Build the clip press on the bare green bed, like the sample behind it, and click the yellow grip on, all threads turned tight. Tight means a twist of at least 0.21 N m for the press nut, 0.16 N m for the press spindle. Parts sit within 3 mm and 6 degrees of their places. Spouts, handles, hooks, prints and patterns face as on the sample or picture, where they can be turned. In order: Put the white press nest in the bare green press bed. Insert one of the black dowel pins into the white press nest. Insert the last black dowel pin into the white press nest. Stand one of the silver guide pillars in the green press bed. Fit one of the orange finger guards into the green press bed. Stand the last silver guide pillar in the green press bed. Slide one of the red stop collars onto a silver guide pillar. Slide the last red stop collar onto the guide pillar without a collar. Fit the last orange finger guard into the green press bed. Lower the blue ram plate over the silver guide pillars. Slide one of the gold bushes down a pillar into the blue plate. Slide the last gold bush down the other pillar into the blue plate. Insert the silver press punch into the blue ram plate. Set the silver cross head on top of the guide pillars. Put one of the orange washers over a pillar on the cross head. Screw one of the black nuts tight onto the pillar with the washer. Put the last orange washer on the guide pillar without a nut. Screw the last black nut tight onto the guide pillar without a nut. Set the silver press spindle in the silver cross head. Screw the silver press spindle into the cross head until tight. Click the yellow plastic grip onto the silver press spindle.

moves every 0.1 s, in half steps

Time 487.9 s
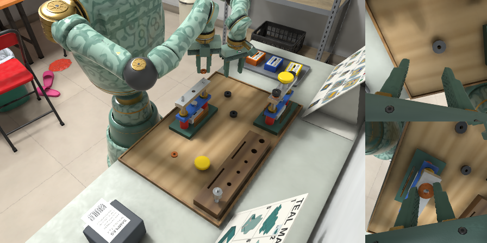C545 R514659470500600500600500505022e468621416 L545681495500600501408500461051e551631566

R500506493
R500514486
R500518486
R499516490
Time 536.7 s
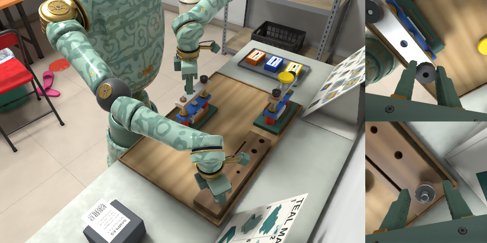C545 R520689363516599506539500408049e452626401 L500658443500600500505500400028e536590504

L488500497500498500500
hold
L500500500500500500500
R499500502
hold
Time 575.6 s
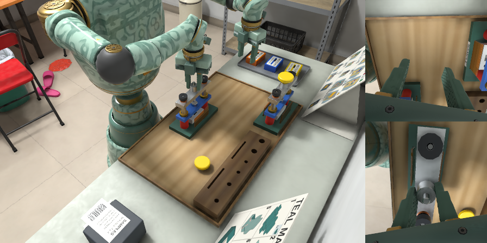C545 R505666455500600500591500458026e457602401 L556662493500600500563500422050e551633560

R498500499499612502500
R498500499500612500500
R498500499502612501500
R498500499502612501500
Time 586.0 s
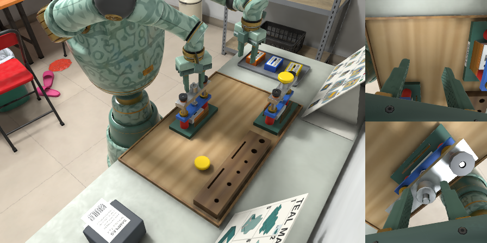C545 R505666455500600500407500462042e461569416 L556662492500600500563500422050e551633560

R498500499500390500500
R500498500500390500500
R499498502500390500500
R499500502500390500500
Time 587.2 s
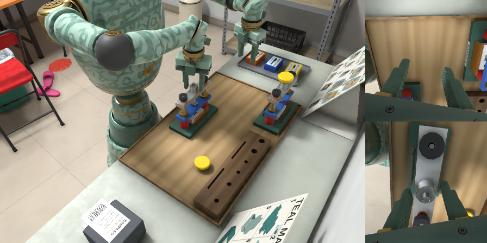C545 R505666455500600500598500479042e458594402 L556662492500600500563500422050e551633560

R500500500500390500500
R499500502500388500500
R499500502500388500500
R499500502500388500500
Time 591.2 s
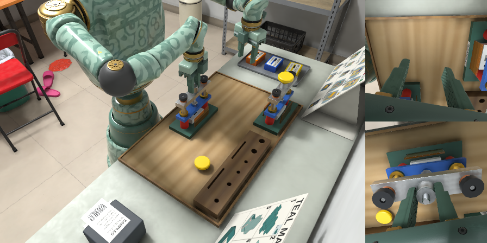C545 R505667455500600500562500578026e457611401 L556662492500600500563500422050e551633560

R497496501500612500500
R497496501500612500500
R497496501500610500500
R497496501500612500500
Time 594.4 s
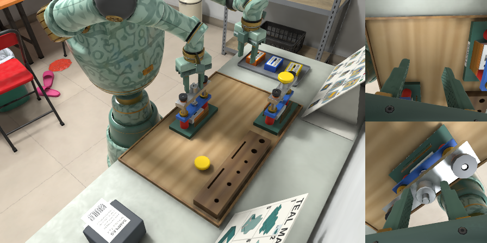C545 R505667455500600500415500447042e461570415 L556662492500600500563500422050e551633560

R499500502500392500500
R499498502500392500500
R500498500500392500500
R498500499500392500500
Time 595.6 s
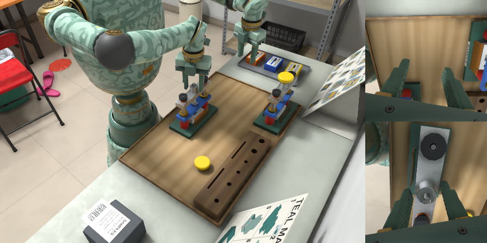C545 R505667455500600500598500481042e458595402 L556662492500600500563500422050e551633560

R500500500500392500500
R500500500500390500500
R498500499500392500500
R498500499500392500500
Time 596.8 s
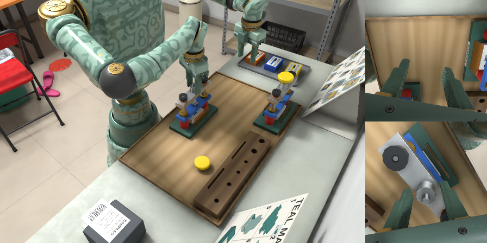C545 R505667455500600500450500587042e456616401 L556662492500600500563500422050e551633560

R500500500500476500500
hold
hold
R497500501500546500460
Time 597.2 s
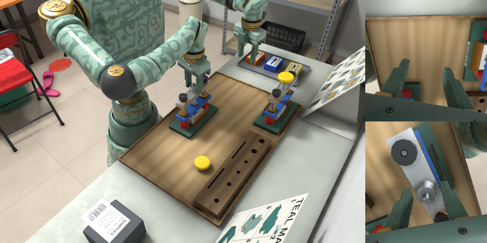C545 R505667455499600500434500575042e456617402 L556662492500600500563500422050e551633560

R497500501500592500460
R499498502498610499472
R499498502500612500500e502470497
R499498502500612500500
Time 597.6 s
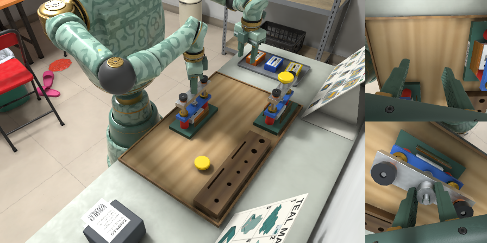C545 R505667455500600500501500600026e457610401 L556662492500600500563500422050e551633560

R499498502500612500500
R499498502500610500500
R498496499500610500500
R498496499500612500500
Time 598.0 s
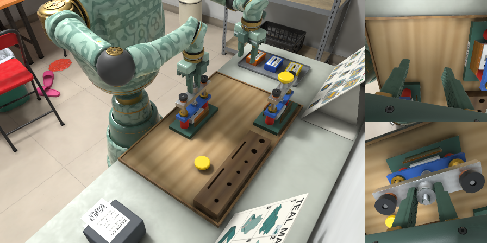C545 R505667455500600500573500568026e457603401 L556662492500600500563500422050e551633560

R498496499499612502500
R498496499499610502500
R497496501499612502500
R497496501499612502500
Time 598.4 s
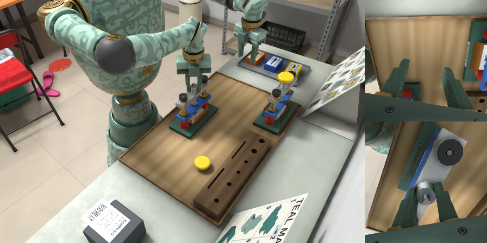C545 R505667455500600500600500493026e458595402 L556662492500600500563500422050e551633560

R497496501499612502500
R497496501499612502500
R497498501499612502500
R497498501499612502500
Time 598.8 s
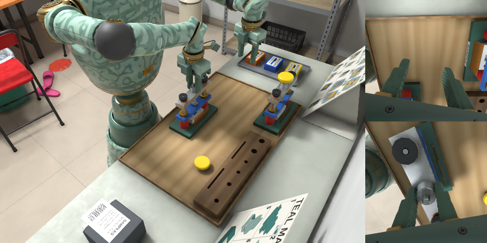C545 R505667455500600500563500422026e459587404 L556662492500600500563500422050e551633560

R497498501501612503500
R497498501501610503500
R497498501500610500500
R497498501500612500500
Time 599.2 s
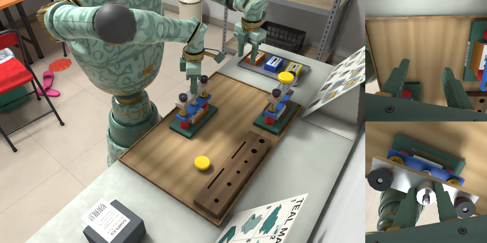C545 R505667455500600500486500401026e460579409 L556662492500600500563500422050e551633560

R497498501500612500500
R497498501500610500500
R496498502500612500500
R497498501500612500500
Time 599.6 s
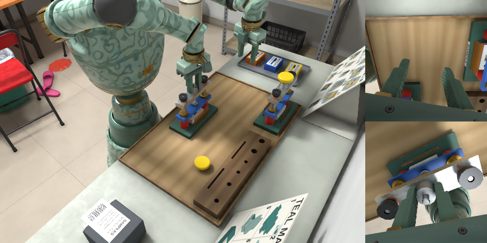C545 R505667455500600500419500442027e461571414 L556662492500600500563500422050e551633560

R497498501500614500500
R498498499500616500500
R499500497499606502500
R498498499500570500500
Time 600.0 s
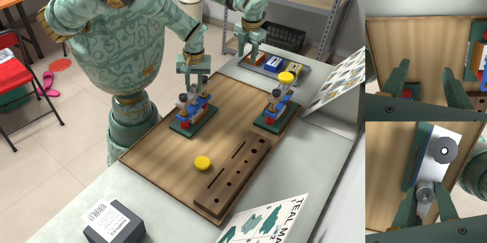C545 R505668455500600500401500517028e463563423 L556662492500600500563500422050e551633560

hold
hold
hold
R498498499500524500500
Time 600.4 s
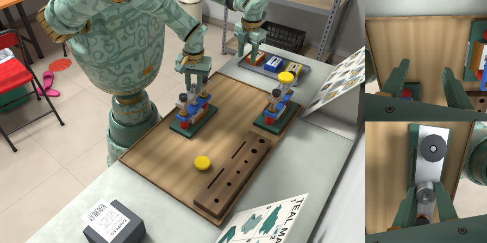C545 R505668455500600500404500529026e463562424 L556662492500600500563500422050e551633560

R498500499500544500500
R497500501500534500500
R499500502
hold
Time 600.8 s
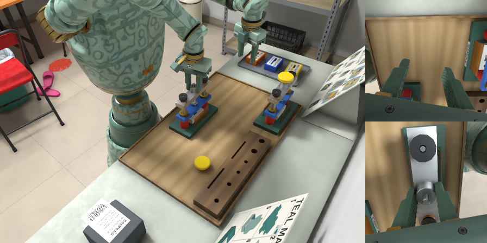C545 R505668455500600500412500547026e463560427 L556662492500600500563500422050e551633560

hold
R499498502500504500525
hold
R498500499
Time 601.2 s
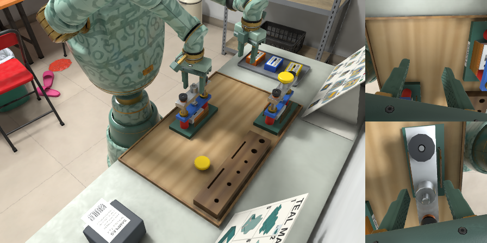C545 R505667455500600500412500548051e463560427 L556662492500600500563500422050e551633560

hold
hold
hold
R500496500
R500486500500492500500
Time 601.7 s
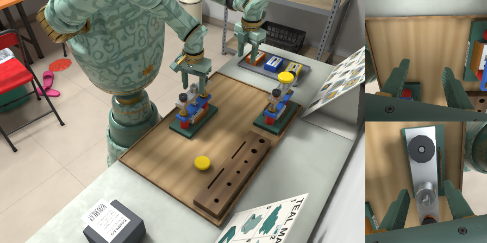C545 R505668455500600500412500548051e463560427 L556662492500600500563500422050e551633560

R498474499500482500500
R499462494500472500500
R501454488500466500500
R501456477500464500500
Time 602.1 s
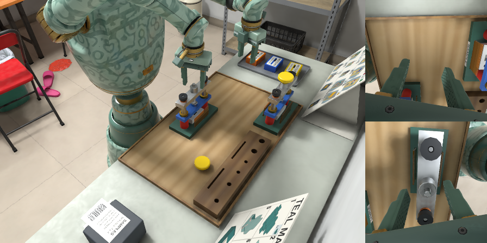C545 R505660453500600500405500531051e459558423 L556662492500600500563500422050e551633560

R502466465499464502500
R503482456499462502500
R504496450500462500500
R504510450500462500500e484540448
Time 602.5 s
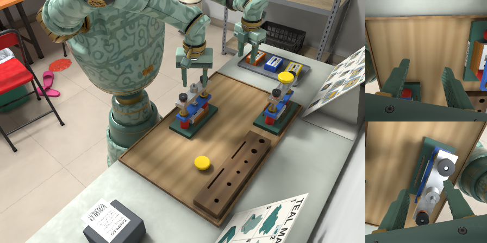C545 R506656444500600500400500504051e454561414 L556662492500600500563500422050e551633560

R504518450500464500500e486554445
R505522453500464500500
R504524455500464500500
R503528456500462500500
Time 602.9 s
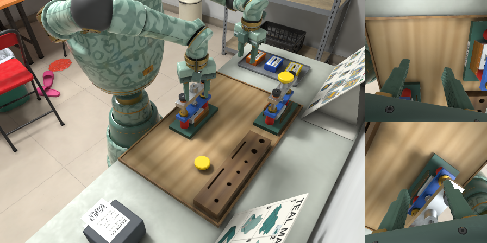C545 R507660434500600500403500477051e451571404 L556662492500600500563500422050e551633560

R503530456500462500500
R503532459500462500500
R503532459498462499500
R505532460498464499500
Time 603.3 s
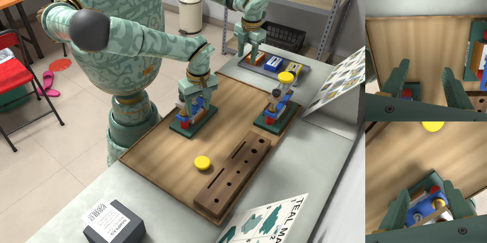C545 R508667425500600500413500450051e449580398 L556662492500600500563500422050e551633560

R505534460500464500500
R502536461500462500500
R502536461500462500500
R504534462498462499500
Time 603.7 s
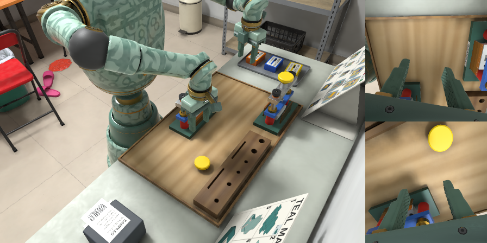C545 R509675416499600500430500429051e447588395 L556662492500600500563500422050e551633560

R503536463498464499500
R504536464500464500500
R503538463500462500500
R502538465500462500500
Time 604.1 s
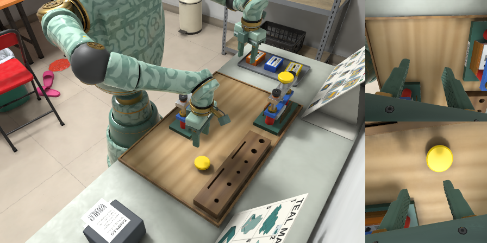C545 R510683408499600500452499412051e446597393 L556662492500600500563500422050e551633560

R503538466498462499500
R503540466498464499500
R503538471501466498500
R503534478501470498500
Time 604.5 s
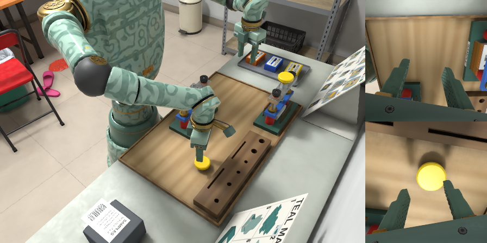C545 R510691401499600500477500403051e446605392 L556662492500600500563500422050e551633560

R501526484498478499500
R500514493498488499500
hold
hold
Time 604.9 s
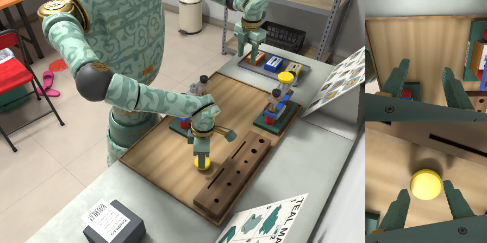C545 R511695399500600500488500401051e446608392 L556662492500600500563500422050e551633560

hold
R499498502500500500522
hold
hold
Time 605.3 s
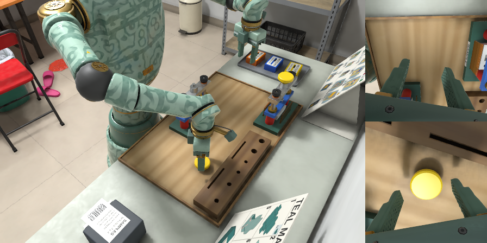C545 R510695399500600500488500401073e446608392 L556662492500600500563500422050e551633560

hold
R500508500
R500522500
R500532500
R500532500
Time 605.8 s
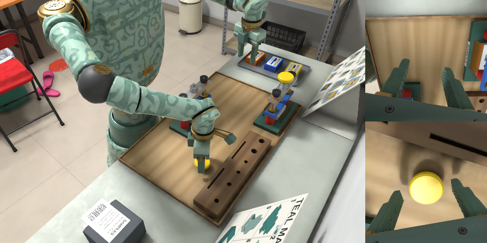C545 R511699399500600500488500401073e446611393 L556662492500600500563500422050e551633560

R500524500
R500510500
hold
hold
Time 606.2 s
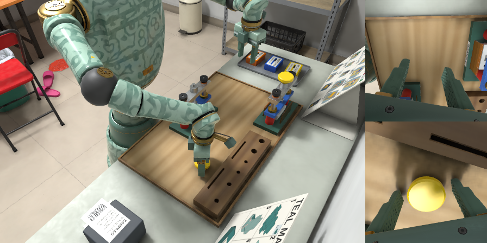C545 R511702399500600500488500401073e447613394 L556662492500600500563500422050e551633560

R497500501500500500460
R498500499500500500460
R500500500500500500460
R500498500500500500490
R499498502500500500490
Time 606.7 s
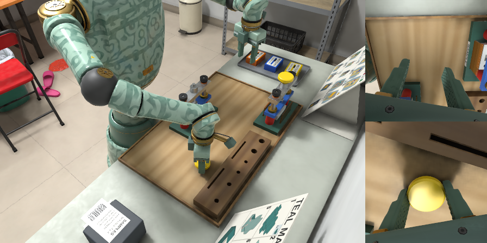C545 R511702399500600500488500401050e447613394 L556662492500600500563500422050e551633560

R499498502500500500490
R499496502
R499482502e501482498
R500464507
R499448526
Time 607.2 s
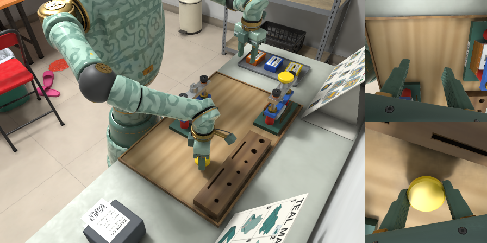C545 R511698401500600500488500401050e447610393 L556662492500600500563500422050e551633560

R499436548
R500428565
R499424577
R501422582
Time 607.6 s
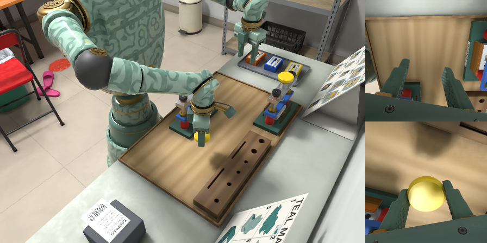C545 R511682414500600499488499401050e447600393 L556662492500600500563500422050e551633560

R501422585
R502426588
R501426589
R499428588
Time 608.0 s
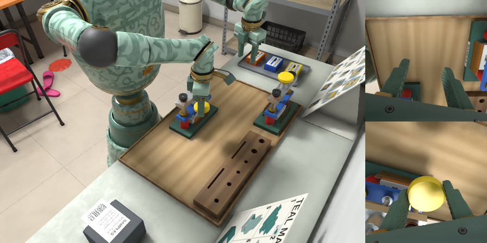C545 R511669430500600499488499401050e452588398 L556662492500600500563500422050e551633560

R499430588
R500434587e528442545
R501442582
R500462565
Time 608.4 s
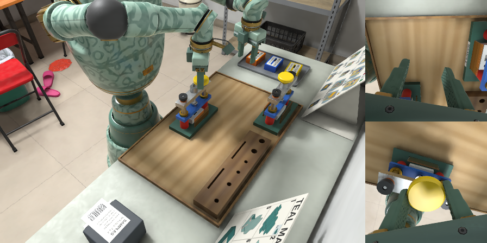C545 R511655448500600499488499401050e457576406 L556662492500600500563500422050e551633560

R500480543
R500492522
hold
hold
hold
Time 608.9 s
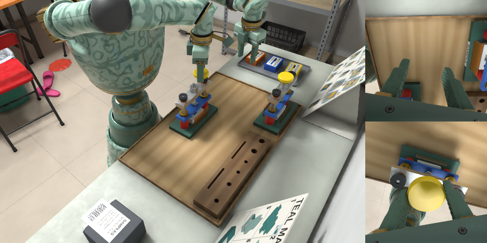C545 R511652454500600500488500401050e459574410 L556662492500600500563500422050e551633560

hold
R482506502
R469514503
R467520502
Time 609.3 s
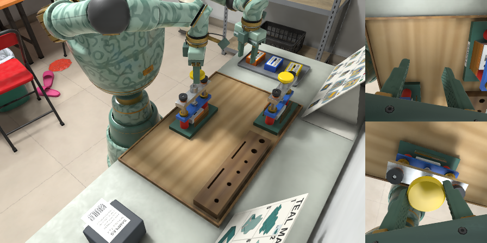C545 R507654455500600500488500401050e458574409 L556662492500600500563500422050e551633560

R476524503
R486520503
R494512501
R500508500
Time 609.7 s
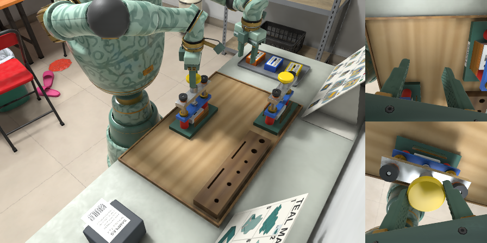C545 R505658455500600500488500401050e458576407 L556662492500600500563500422050e551633560

R500510500
R500520500
R497528501
R499526502
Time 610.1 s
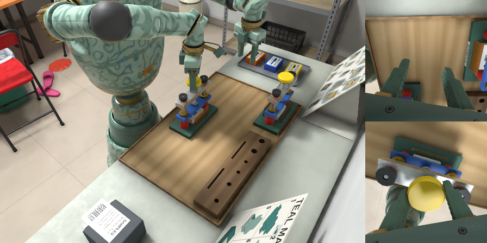C545 R505661455500600500488500401050e459578407 L556662492500600500563500422050e551633560

R499524502
R497528501
R497532501
R497532501501500503500
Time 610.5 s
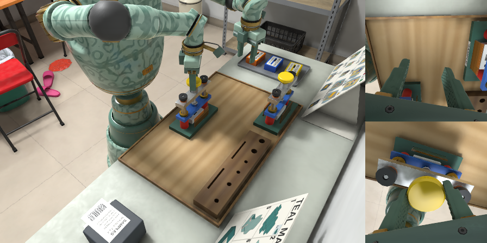C545 R505661455501600499488500401050e459578407 L555662493500600500563500422050e551633560

R503500499500500500500
hold
hold
hold
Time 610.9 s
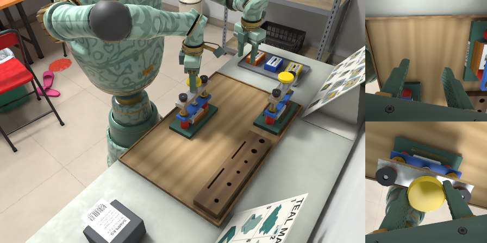C545 R505661455500600499488499401050e459578407 L555662492500600500563500422050e551633560

hold
R503486499502500501500
R500476500
R500478500
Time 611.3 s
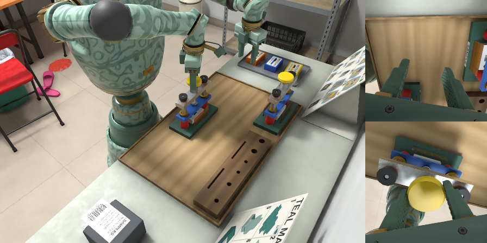C545 R505660455500600500488500401050e458578407 L556662492500600500563500422050e551633560

R500490500500500500500
R500518500
R500532500
R500528500
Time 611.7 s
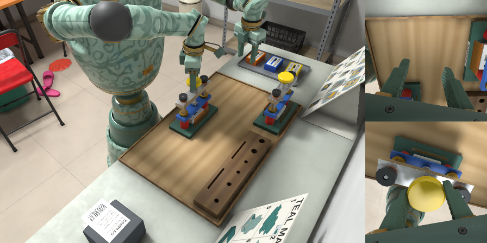C545 R505661455500600500488500401050e459578407 L555662492500600500563500422050e551633560

R500526500
R500532500
R500536500
R500538500
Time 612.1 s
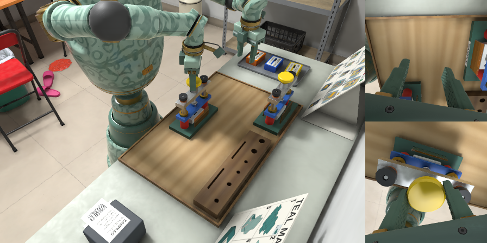C545 R505662455500600500487500401050e459578407 L555662493500600500563500422050e551633560

R503500499500500500500
hold
R503498499
hold
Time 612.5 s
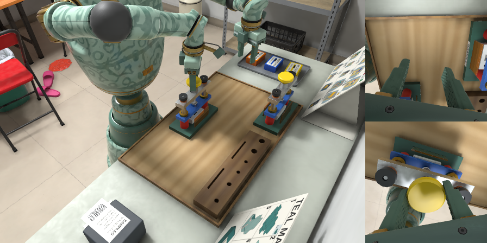C545 R505662455500600500487500401050e459578407 L556662492500600500563500422050e551633560

hold
R503494499
R503490499
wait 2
R503494499500500500512
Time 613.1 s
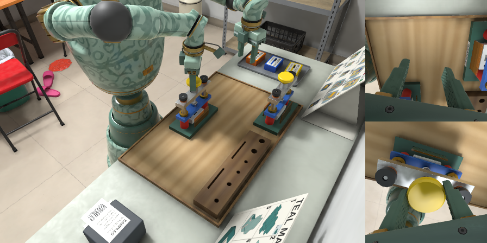C545 R505662455500600500487500401050e459578407 L556662492500600500563500422050e551633560

R503498499
hold
R501496498500498500500
R487488498500496500500
R469478496500494500500
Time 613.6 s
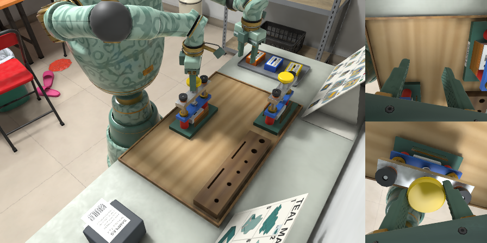C545 R505662455500600500488500401058e458578407 L556662493500600500563500422050e551633560

R440470489500490500500
R422476479500486500500
R422482462499486502500
R428486445499486502500
